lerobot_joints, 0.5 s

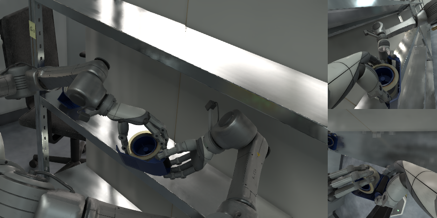R joints 57 47 -41 77 -70 94 -123, 562 -110 122, -75 58 -32, 52 22 -82, 63, tips 13 15 134, 25 94 135, 7 92 136, -11 91 131. L joints 62 44 -44 118 -126 60 -144, 555 -39 128, 22 -30 -93, -65 67 -37, 92, tips 10 2 135, 26 -107 135, 7 -106 135, -12 -101 131. Torso joints 623. Camera -201 -892 849, 61 64 -46, 74 -66 7
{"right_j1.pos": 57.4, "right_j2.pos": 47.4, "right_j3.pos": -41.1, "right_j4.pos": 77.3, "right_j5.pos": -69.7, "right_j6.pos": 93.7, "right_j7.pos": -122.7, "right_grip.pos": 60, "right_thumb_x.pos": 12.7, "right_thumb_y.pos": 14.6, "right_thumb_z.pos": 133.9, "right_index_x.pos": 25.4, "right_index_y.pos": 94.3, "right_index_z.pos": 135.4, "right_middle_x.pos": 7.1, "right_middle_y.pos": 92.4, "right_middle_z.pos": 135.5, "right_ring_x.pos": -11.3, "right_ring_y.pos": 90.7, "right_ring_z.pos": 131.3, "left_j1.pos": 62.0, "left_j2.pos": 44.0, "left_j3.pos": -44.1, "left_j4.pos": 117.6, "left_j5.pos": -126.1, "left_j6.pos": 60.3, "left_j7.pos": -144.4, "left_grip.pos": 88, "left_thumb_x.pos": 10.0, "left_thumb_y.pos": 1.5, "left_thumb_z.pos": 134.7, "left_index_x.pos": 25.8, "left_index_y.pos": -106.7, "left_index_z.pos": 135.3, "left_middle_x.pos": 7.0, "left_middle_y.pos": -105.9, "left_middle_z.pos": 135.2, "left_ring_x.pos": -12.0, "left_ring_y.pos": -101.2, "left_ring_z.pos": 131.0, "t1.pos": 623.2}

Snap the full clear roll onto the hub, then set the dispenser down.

{"right_j1.pos": 57.3, "right_j2.pos": 47.4, "right_j3.pos": -41.0, "right_j4.pos": 77.4, "right_j5.pos": -69.8, "right_j6.pos": 93.4, "right_j7.pos": -122.3, "right_grip.pos": 46, "right_thumb_x.pos": 21.6, "right_thumb_y.pos": 68.8, "right_thumb_z.pos": 113.4, "right_index_x.pos": 22.9, "right_index_y.pos": 60.0, "right_index_z.pos": 129.3, "right_middle_x.pos": 6.2, "right_middle_y.pos": 71.1, "right_middle_z.pos": 131.0, "right_ring_x.pos": -11.3, "right_ring_y.pos": 83.5, "right_ring_z.pos": 130.4, "left_j1.pos": 62.3, "left_j2.pos": 44.1, "left_j3.pos": -43.8, "left_j4.pos": 117.7, "left_j5.pos": -125.7, "left_j6.pos": 60.4, "left_j7.pos": -144.4, "left_grip.pos": 90, "left_thumb_x.pos": 10.0, "left_thumb_y.pos": 2.7, "left_thumb_z.pos": 134.6, "left_index_x.pos": 26.0, "left_index_y.pos": -107.9, "left_index_z.pos": 135.3, "left_middle_x.pos": 7.4, "left_middle_y.pos": -107.0, "left_middle_z.pos": 135.3, "left_ring_x.pos": -11.8, "left_ring_y.pos": -102.4, "left_ring_z.pos": 130.9, "t1.pos": 623.3}
